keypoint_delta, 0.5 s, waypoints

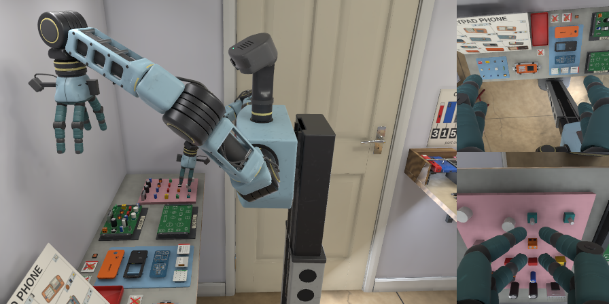R -195 758 1386, -19 98 -1, 3 0 -100, 13, tips 19 -14 131, 19 15 131, -19 15 131, -19 -15 131. L -318 279 718, 0 100 0, 5 0 100, 112, tips 19 66 131, 19 -66 131, -19 -66 131, -19 66 131. Base. Camera 813, 0 41 91, 100 0 0

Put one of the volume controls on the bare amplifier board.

R500527500499500496499500505t500501500i500500500m500500499r500500499 L500500500500500500500500500 B500500500
